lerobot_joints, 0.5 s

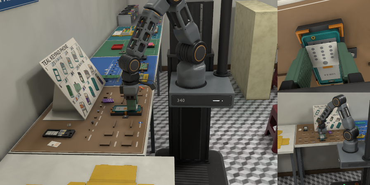R joints 45 20 125 0 35 -136, 319 -257 39, 0 0 -100, 100 4 0, 41. Torso joints 486. Base. Camera 1371 -40 580, -90 -16 -41, -15 99 -6
{"j1.pos": 44.7, "j2.pos": 19.8, "j3.pos": 124.8, "j4.pos": -0.4, "j5.pos": 35.3, "j6.pos": -136.4, "grip.pos": 44, "t1.pos": 485.9, "forward.pos": 0.0, "left.pos": 0.0, "turn_left.pos": 0.0}

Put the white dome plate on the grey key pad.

{"j1.pos": 44.8, "j2.pos": 20.5, "j3.pos": 124.7, "j4.pos": -0.4, "j5.pos": 34.7, "j6.pos": -136.5, "grip.pos": 42, "t1.pos": 486.0, "forward.pos": 0.0, "left.pos": 0.0, "turn_left.pos": 0.0}
